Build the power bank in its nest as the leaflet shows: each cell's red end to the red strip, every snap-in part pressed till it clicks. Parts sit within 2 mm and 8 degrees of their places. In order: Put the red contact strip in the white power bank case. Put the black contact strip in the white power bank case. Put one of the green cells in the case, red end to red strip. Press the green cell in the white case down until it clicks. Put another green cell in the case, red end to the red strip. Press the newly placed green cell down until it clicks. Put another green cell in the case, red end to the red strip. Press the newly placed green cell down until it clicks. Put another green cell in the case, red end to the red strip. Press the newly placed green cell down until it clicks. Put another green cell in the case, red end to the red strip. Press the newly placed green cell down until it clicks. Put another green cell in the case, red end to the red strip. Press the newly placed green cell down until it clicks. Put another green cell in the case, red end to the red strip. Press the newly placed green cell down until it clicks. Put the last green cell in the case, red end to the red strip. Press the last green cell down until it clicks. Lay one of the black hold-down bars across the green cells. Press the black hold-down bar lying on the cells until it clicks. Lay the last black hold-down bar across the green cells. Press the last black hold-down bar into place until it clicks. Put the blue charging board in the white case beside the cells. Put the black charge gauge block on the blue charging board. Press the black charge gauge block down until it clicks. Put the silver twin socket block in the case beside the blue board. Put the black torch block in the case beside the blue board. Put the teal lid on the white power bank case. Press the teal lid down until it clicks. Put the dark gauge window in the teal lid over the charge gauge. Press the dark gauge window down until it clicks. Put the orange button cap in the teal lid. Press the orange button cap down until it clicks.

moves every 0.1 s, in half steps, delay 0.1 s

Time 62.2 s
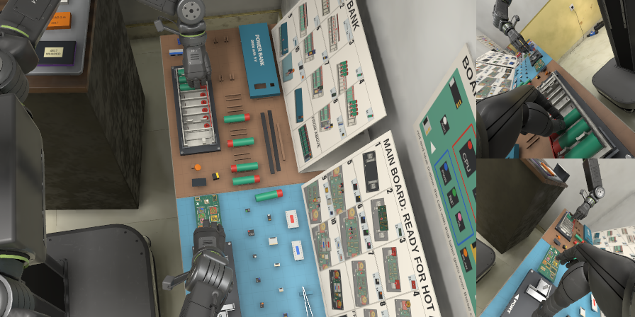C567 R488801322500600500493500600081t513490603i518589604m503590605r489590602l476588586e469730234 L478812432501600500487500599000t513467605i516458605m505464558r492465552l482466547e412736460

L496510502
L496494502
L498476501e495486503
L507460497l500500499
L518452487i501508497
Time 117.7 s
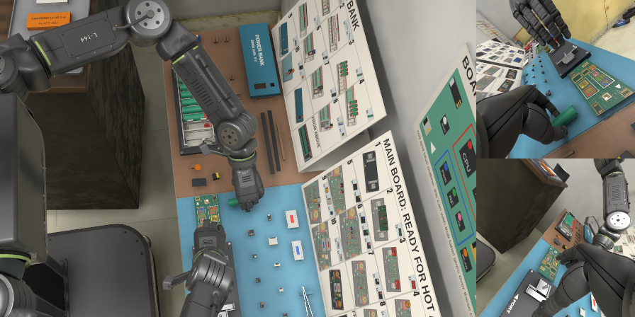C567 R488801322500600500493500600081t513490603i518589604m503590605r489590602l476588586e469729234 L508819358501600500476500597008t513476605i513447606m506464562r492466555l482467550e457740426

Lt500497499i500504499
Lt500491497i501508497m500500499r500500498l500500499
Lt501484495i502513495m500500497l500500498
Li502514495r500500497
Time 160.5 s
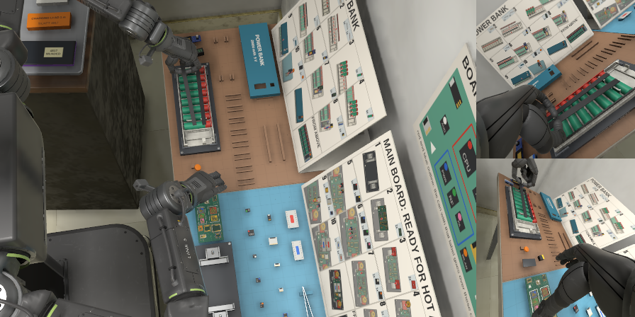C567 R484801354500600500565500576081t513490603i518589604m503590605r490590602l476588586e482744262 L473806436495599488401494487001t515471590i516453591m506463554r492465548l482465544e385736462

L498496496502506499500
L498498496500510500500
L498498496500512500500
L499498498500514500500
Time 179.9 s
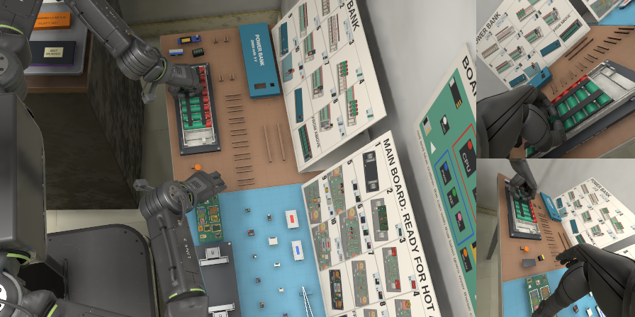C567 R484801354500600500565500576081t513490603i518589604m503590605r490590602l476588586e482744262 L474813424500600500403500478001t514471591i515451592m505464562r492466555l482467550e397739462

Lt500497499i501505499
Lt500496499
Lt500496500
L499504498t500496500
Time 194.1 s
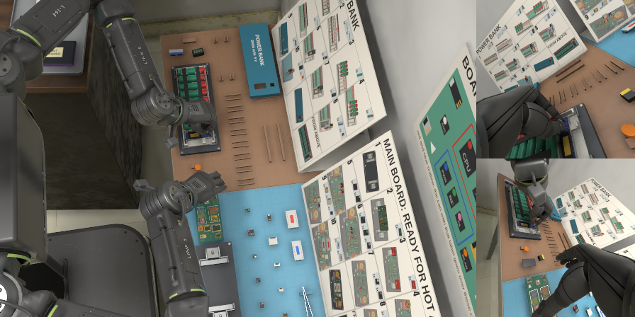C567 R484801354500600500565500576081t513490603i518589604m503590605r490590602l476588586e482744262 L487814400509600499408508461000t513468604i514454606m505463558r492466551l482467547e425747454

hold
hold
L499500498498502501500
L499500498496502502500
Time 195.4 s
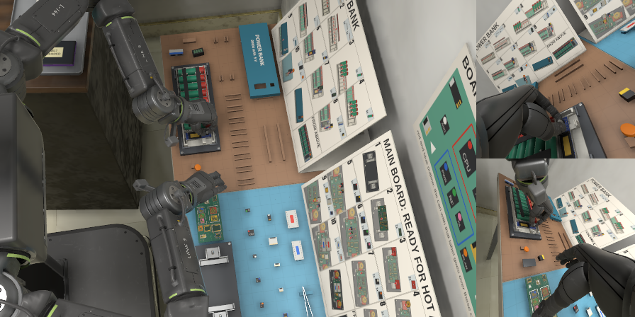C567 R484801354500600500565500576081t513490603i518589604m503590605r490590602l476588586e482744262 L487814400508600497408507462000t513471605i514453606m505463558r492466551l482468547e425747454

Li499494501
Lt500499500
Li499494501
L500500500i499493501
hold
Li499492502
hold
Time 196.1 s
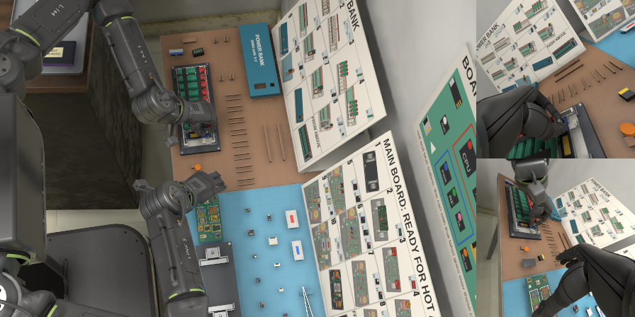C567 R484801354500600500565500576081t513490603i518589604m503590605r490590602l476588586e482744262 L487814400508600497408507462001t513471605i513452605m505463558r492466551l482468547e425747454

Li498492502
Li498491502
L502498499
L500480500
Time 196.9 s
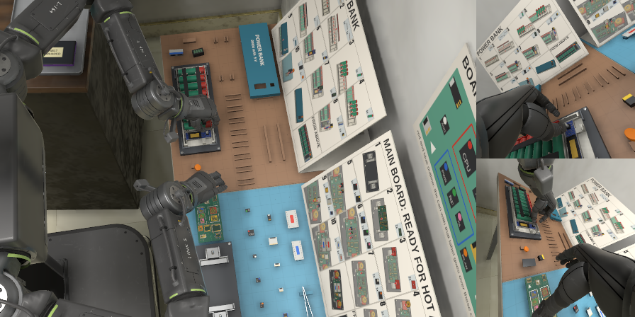C567 R484801354500600500565500576081t513490603i518589604m503590605r490590602l476588586e482744262 L487809401509600497408507462006t513471605i512442607m505463558r492466551l482468547e424745455

L484478592502502504500t500512500i501495499
L482490620503502505500t500514500i500491499m500500502r500500502l500500501e402470531
L480496634503502505500m500500502r500500502l500500501e398468527
L481498640503504505500i500496500l500500501
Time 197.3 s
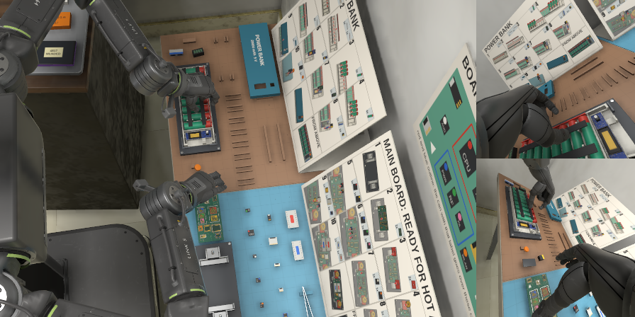C567 R484801354500600500565500576081t513490603i518589604m503590605r490590602l476588586e482744262 L485806416506600498407505463020t513483605i513437605m505463560r492466554l482468548e412741460

L480498643m500500502l500500501
L480498643503502505500l500500501
L478498644503502505500r500501501
L478498639
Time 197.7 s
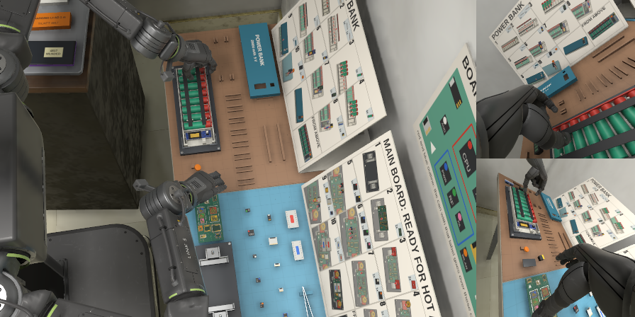C567 R484801354500600500565500576081t513490603i518589604m503590605r490590602l476588586e482744262 L483806439503600499406503465025t513486605i513435606m505463562r492466555l482468549e396737462

L481498631502502504500
L485506607
L489514579504500503500
L492526544503500501500
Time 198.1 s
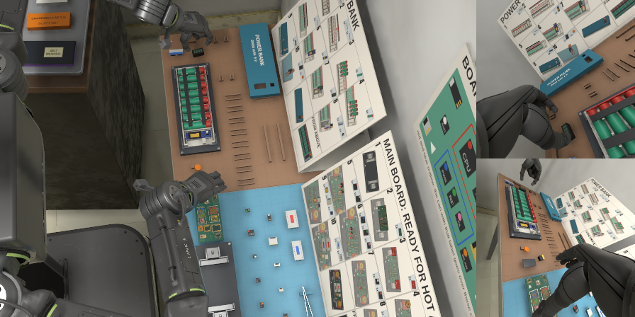C567 R484801354500600500565500576081t513490603i518589604m503590605r490590602l476588586e482744262 L480807460501600499406500466025t513487605i513435606m505463562r492467556l482468550e388736463

L494532520
L496528506
hold
hold
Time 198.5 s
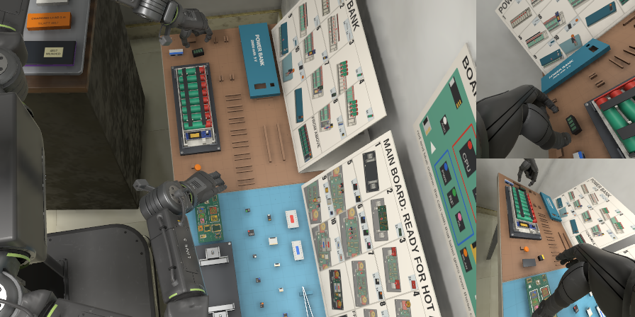C567 R484801354500600500565500576081t513490603i518589604m503590605r490590602l476588586e482744262 L479811463500600500406500466025t513487605i513435606m505463562r492467556l482468550e389736463

hold
hold
L499498489500504500500
L500498482499506503500
L500498482499506503500
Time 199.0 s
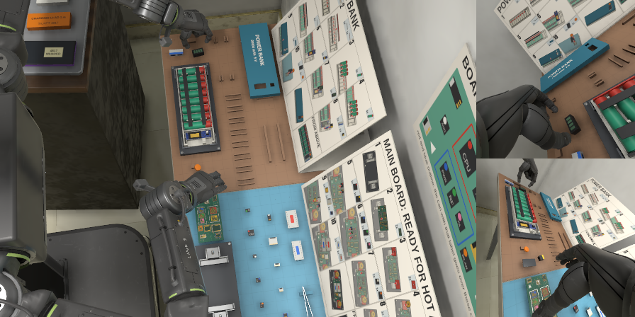C567 R484801354500600500565500576081t513490603i518589604m503590605r490590602l476588586e482744262 L480812463500600500406500467025t513487605i513435606m505463562r492467556l482468550e389736463

hold
L499508494500502500500
L498518496
L496528497
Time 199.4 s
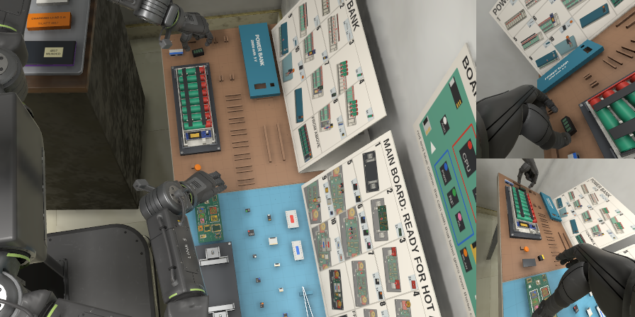C567 R484801354500600500565500576081t513490603i518589604m503590605r490590602l476588586e482744262 L480813461499600500405499469025t513487605i513435606m505463562r492467556l482468550e390737463

L496532497t500497500i500503500
L498526496t500495500i500505500
L498518496t500495500i500505500
L499508498t500495500i500506500
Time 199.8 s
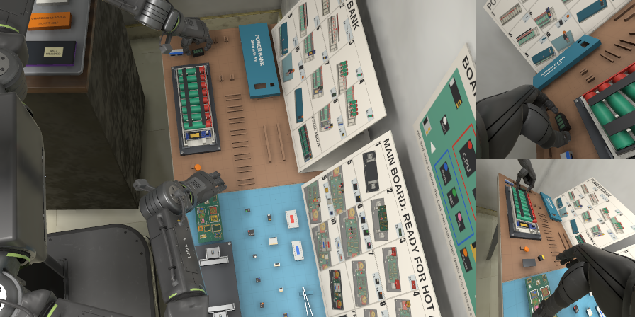C567 R484801354500600500565500576081t513490603i518589604m503590605r490590602l476588586e482744262 L480817461499600499405499469020t513484605i513438606m505463562r492467556l482468550e391738463

Lt500495500i500506500
Lt500495500i500506500
Lt500498499i500503499
Lt500494498i501507498m500500499r500499499l500499499
Lt501489497i502511497m500500497r500500497l501500498
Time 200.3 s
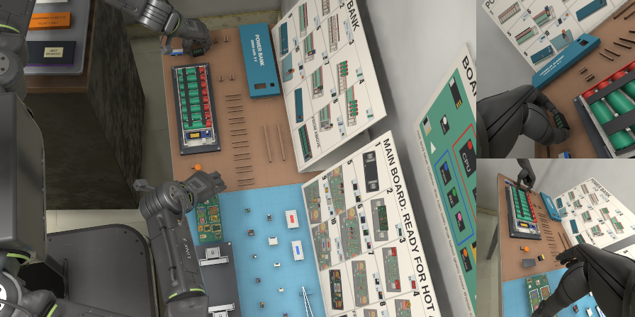C567 R484801354500600500565500576081t513490603i518589604m503590605r490590602l476588586e482744262 L480818461500600500405499469015t513480605i513442606m505463562r492467556l482468550e392738463

Lt501487497i502512497
Lm500500497l501500498
Lm500500497r500500498l501500498
Li501512497r500500498
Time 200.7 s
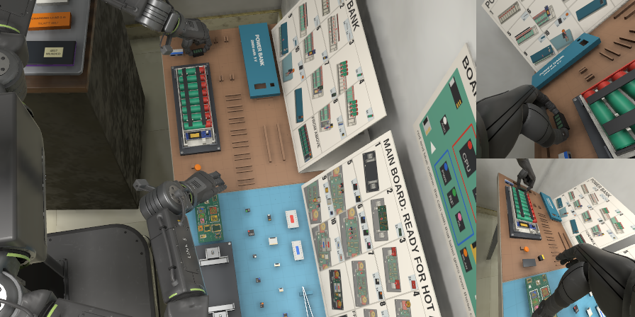C567 R484801354500600500565500576081t513490603i518589604m503590605r490590602l476588586e482744262 L480818461499600500405499469014t513480604i513443605m505463559r492467553l483467548e392738463

Lm500500497r500500498l500500498
hold
L499494498m500500498r500500498l500500498
L498476496m500500498r500500498l500499498
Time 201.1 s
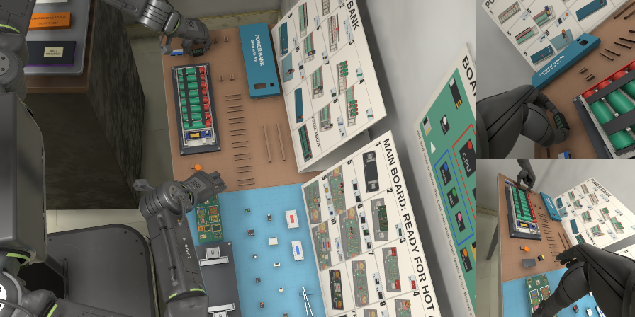C567 R484801354500600500565500576081t513490603i518589604m503590605r490590602l476588586e482744262 L480818461499600500405499469014t513480604i513443605m505463556r492467551l482467545e392738463

L498454496
L497432493
L499420483500502500500m500499499r500499499l500499499
L498434454500504500500
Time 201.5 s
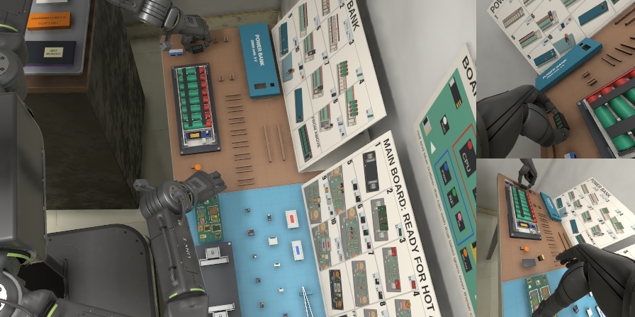C567 R484801354500600500565500576081t513490603i518589604m503590605r490590602l476588586e482744262 L480813461500600500405500469014t513480604i513443605m505463554r492467549l482466544e390737463

L500454420501508497500
L499476387501510497500
L501488362501510497500m500500499r499499499l500499500
L498496348499512498500
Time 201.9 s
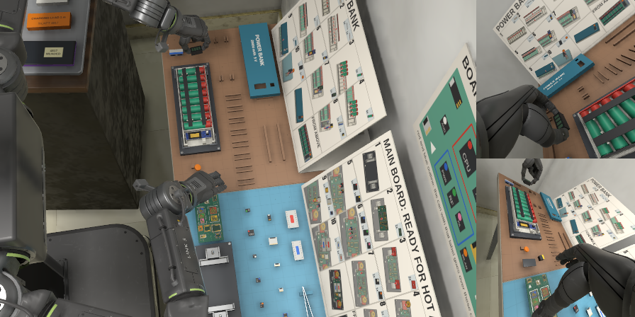C567 R484801354500600500565500576081t513490603i518589604m503590605r490590602l476588586e482744262 L480804451500600500404500472015t513480604i513443605m505462553r492466548l482466543e388736463

L499498341499512498500e567508501
L499498341499512498500e581508497
L499496341501512497500e596510492
L497498346501512497500e606512485
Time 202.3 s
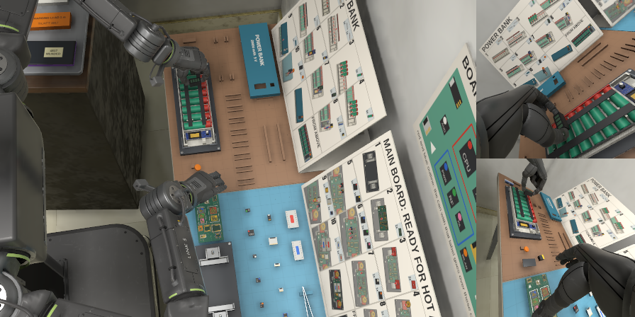C567 R484801354500600500565500576081t513490603i518589604m503590605r490590602l476588586e482744262 L480804427501600500402501478015t513480604i513443605m505462552r491465547l482465543e397737462

L498498357499512498500
L497498388
L498500421499506498500
L496514455
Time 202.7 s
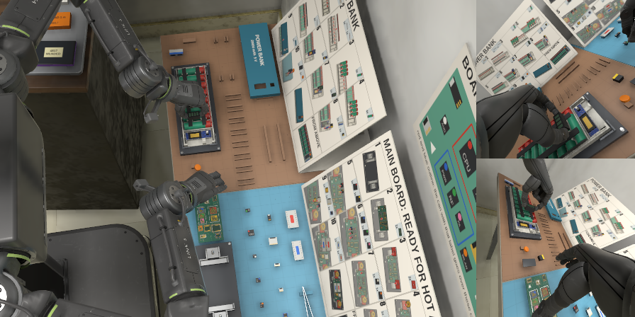C567 R484801354500600500565500576081t513490603i518589604m503590605r490590602l476588586e482744262 L480804404502600501401502484015t513480604i513443605m505462552r491465547l482465543e412739460

L497530479
L498542492498502501500
L498546496
L499534498
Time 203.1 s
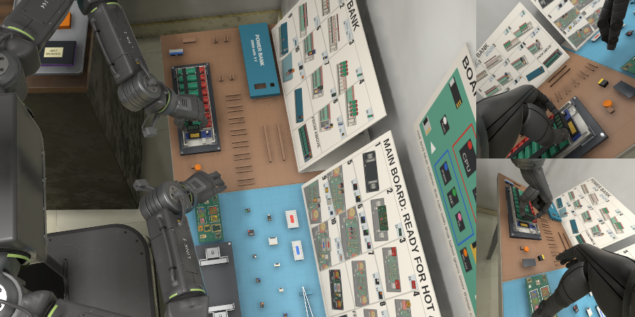C567 R484801354500600500565500576081t513490603i518589604m503590605r490590602l476588586e482744262 L479808399503600500401503485015t513480604i513443605m505462552r491465547l482465543e417742458

hold
hold
hold
hold
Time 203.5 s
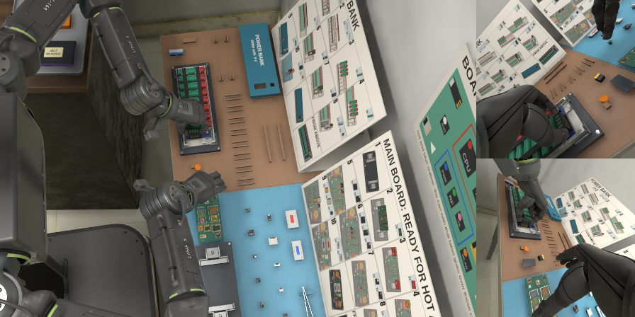C567 R484801354500600500565500576081t513490603i518589604m503590605r490590602l476588586e482744262 L479812399502600500401502486015t513480604i513443605m505462552r491465547l482465543e418744457

L499498498501500502500
L502498499502498504500
hold
L502500499
L499506498
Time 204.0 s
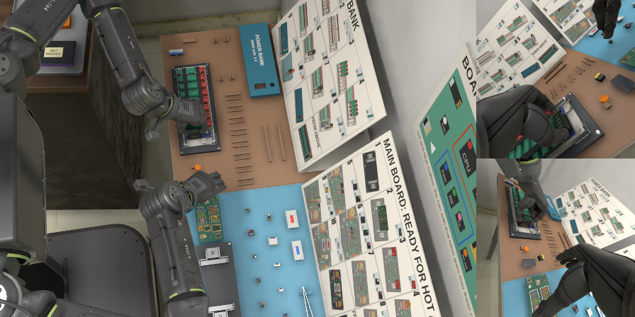C567 R484801354500600500565500576081t513490603i518589604m503590605r490590602l476588586e482744262 L480812399501600500401501485015t513480604i513443605m505462552r491465547l482465543e419744457

L497512499
hold
hold
hold
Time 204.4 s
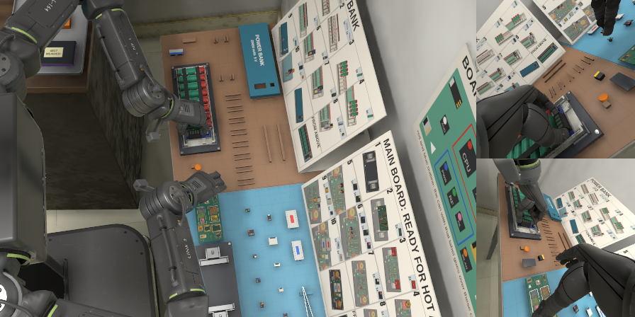C567 R484801354500600500565500576081t513490603i518589604m503590605r490590602l476588586e482744262 L480814399501600500401501485015t513480604i513443605m505462552r491465547l482465543e419744457

L499500498
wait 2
L499500498501500502500
L499500498499500503500
hold
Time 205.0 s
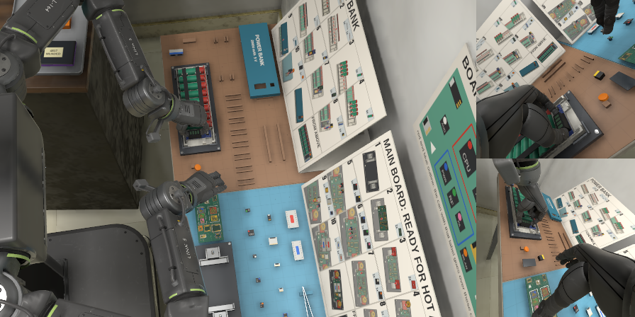C567 R484801354500600500565500576081t513490603i518589604m503590605r490590602l476588586e482744262 L480814399500600501401500485015t513480604i513443605m505462552r491465547l482465543e419744457

Lt502491498i501509498r500499499
Lt500497499i500503499r500499500
Lt500501500i500499500r500501500
Li500499500r500501500
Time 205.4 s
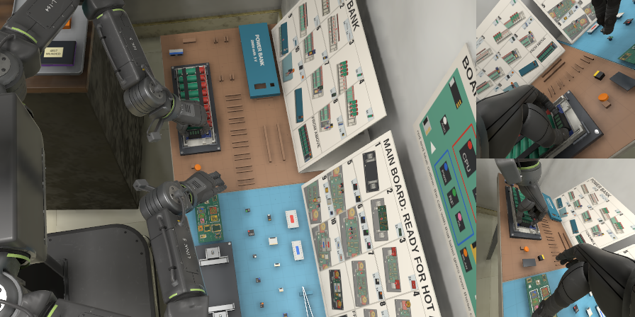C567 R484801354500600500565500576081t513490603i518589604m503590605r490590602l476588586e482744262 L480814399500600500401500485016t513480604i513442605m505462552r491464547l482465543e419744457

Lt500502500i501498500
Lt500502500i500498500
Li500498500
Lt500502500
Lt500503500
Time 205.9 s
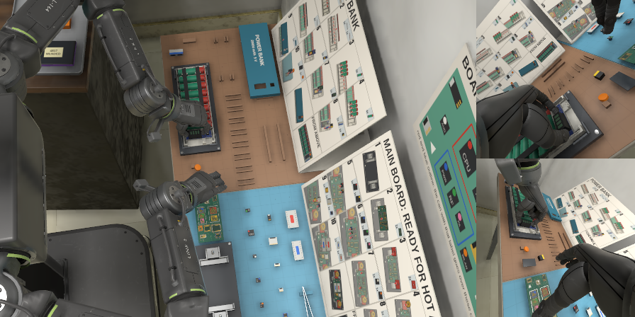C567 R484801354500600500565500576081t513490603i518589604m503590605r490590602l476588586e482744262 L480814399499600500401499485018t513482604i513440605m505462552r491465547l482465543e419744457

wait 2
L499486498t500503500
L499474498t500504501
L497474499t500503501
L498484501t500499500i500499500m500501504r500501502l500502502
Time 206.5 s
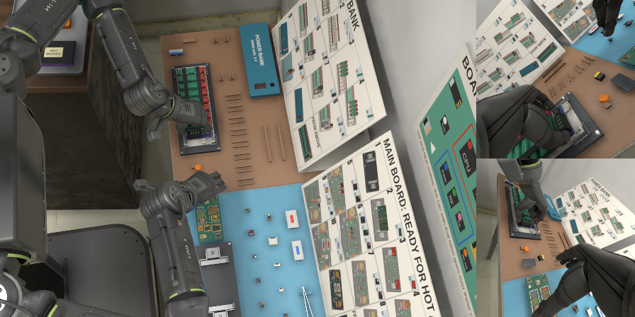C567 R484801354500600500565500576081t513490603i518589604m503590605r490590602l476588586e482744262 L480812399500600500401500485022t513485604i513439605m505462552r491465547l482465543e419743457

L498492501502500499500m500502506r500501505l500501502
Lm500501507l500502505
L499498498m500500505l500501503
Lt500498500i500503500m500499505r500500504l501501505
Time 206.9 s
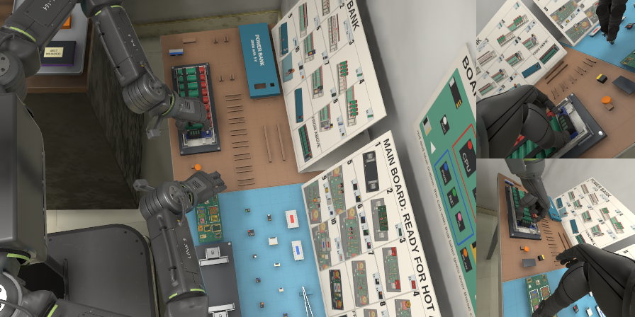C567 R484801354500600500565500576081t513490603i518589604m503590605r490590602l476588586e482744262 L480811399500600500401500485020t513484604i513438605m505464558r492466551l482466545e419743457

Lt500496500i500505500
Lt500496500
Lt500496500i500505500
Lt500496500i500505500
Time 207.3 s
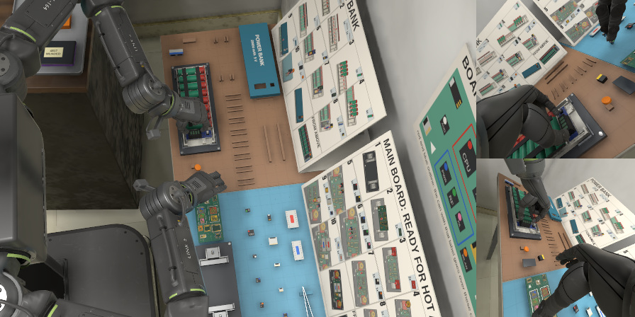C567 R484801354500600500565500576081t513490603i518589604m503590605r490590602l476588586e482744262 L480811399500600501401500485015t513480604i513443605m506463563r492466555l482467550e419743457

Li500505500
Lt500496500i500505500
Lt500496500i501505500
Li501505500
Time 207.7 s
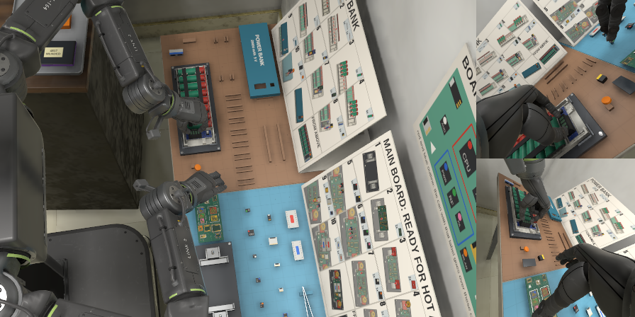C567 R484801354500600500565500576081t513490603i518589604m503590605r490590602l476588586e482744262 L480811399500600501401500485009t513477604i513448606m506463563r492466555l482467550e419743457

Lt500496500i501506500
Lt499496500i500505500
Lt499496500i500506499
Lt499496500
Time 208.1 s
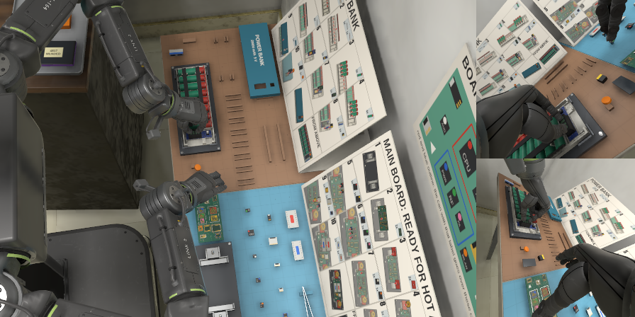C567 R484801354500600500565500576081t513490603i518589604m503590605r490590602l476588586e482744262 L480811399500600501401500485001t513472604i514454606m506463563r492466555l482467550e419743457

Lt500496500
Lt500496500i500501500
L497504499t500495500
L497512499t500495500
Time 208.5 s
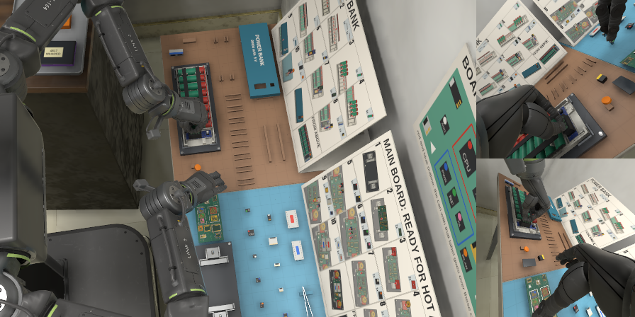C567 R484801354500600500565500576081t513490603i518589604m503590605r490590602l476588586e482744262 L480811399500600501401500485000t512468605i514457605m506463563r492466555l482467550e419743457

L497518499t501495498i501505498m500500499
L499520498t502490496i502510496m500500497r500499498l500500498e508502498
Lt502486495i503514495r500500497
L500518500m500500497
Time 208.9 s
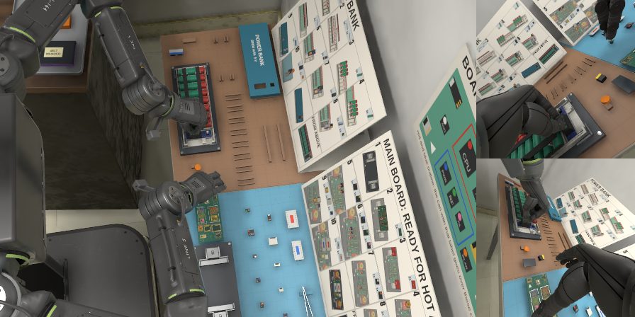C567 R483801354500600501565499576081t513490603i518589604m503590605r490590602l476588586e482744262 L480812399500600500401500485000t511466604i514458605m506463561r492466554l482467549e419743457

Lm500500497r500500498l501500498
Lr500500498
Lt503489496i502510496m500500497r500500498l501500498
Lt504490497i502509497r500500498l500500498
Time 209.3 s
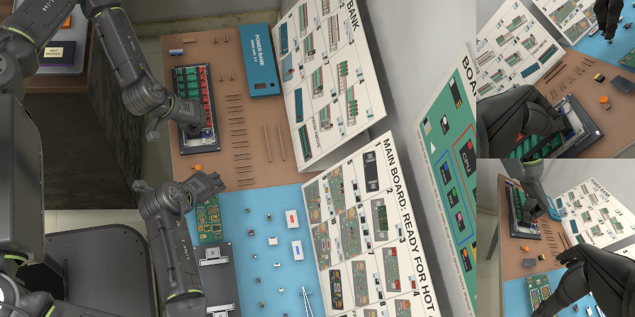C567 R483801353500600501565499576081t513490603i518589604m503590605r490590602l476588586e482744262 L480812399500600500401500485000t510465604i514459605m506463558r492466552l483467547e420743457

Lm500500497r500500498l500500498
Lt503491497i500508497r500499498
Lt502497500i498500500m500500501r500499500l500499500
Lt503497500m500500504r500499503l500499502
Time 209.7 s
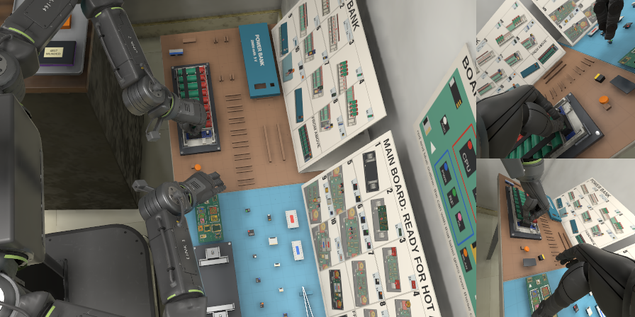C567 R483801353500600501565499576081t513490603i518589604m503590605r490590602l476588586e482744262 L480812399500600500401500485000t510466604i515460605m506463555r492466549l482467545e420743457

Lt503491498i501506498r500500503l500500503
Lt504487496i502511496m500500501r500500501l500500501
L500514504t504489496i502510496m500500498r500499498l500499498
L500500504t503494498i500504498m500500498l500499498
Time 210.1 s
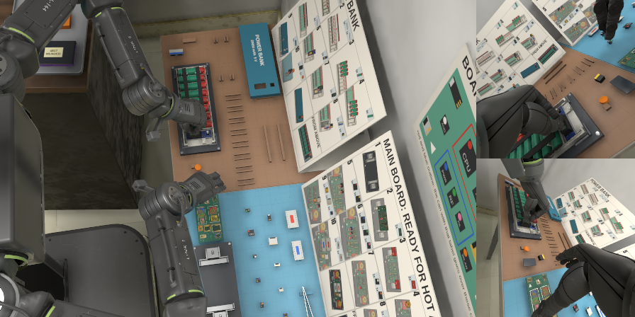C567 R483801353500600501565499576081t513490603i518589604m503590605r490590602l476588586e482744262 L480812399500600500401500485000t510465605i515459605m506463558r492466552l482467547e420743457

L500480504t503498500i499499501m500500501r500500501l500500501
L499460503t503497499i500499500m500500504r500501503l500501503
L497446499t503485495i502513495m500500501r500501501l500500501
L495454498t503485495m500500497r500500498l500499498
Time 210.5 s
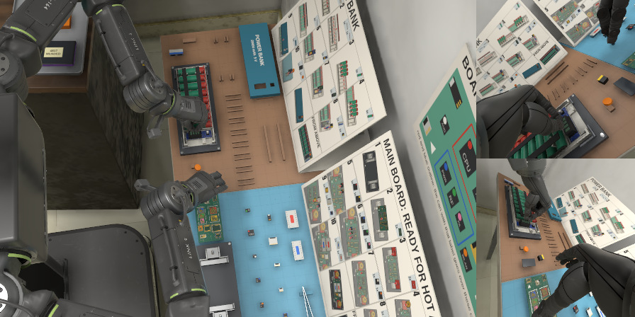C567 R484801354500600500565500576081t513490603i518589604m503590605r490590602l476588586e482744262 L480809399500600500401500485000t511465605i514457605m506463559r492466552l482467548e419742457

Lt502491497i500509497m500500497l501499498
Lt502501500i496499500m500500498l501500498
Lt503503501i496496501m500500502r500500501l501501501
L499498498i499496501m500500504r500500503l500501503
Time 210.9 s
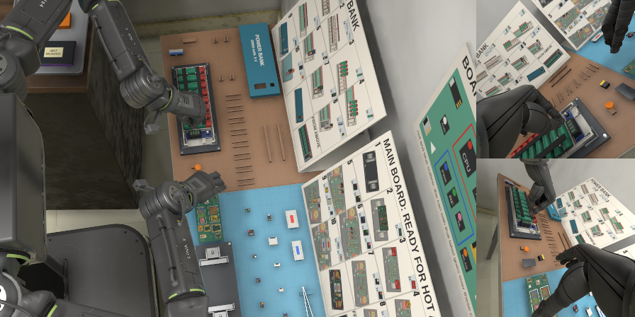C567 R484801354500600500565500576081t513490603i518589604m503590605r490590602l476588586e482744262 L480804399500600501401500485000t507462603i515461604m506463556r492465550l482466545e418740458

Lt505501501m500500504r500501504
Li500496501m500500503l500501503
Lt504502501i500493502l500500501
Lt502512502i499486503m500500501l500500501
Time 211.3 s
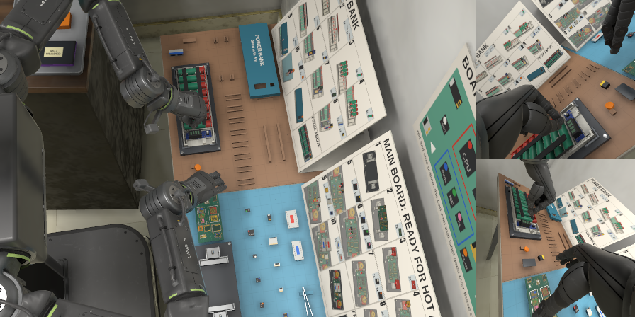C567 R484801354500600500565500576081t513490603i518589604m503590605r490590602l476588586e482744262 L480804399500600501401500485000t507464604i515461604m506463560r492466554l482467549e418740458

Lt502527503i498468504m500500501r500500501
Lt501533502i498459501m500500501
Lt503535498i499463497m500500501
Lt503526496i500478496l500500501
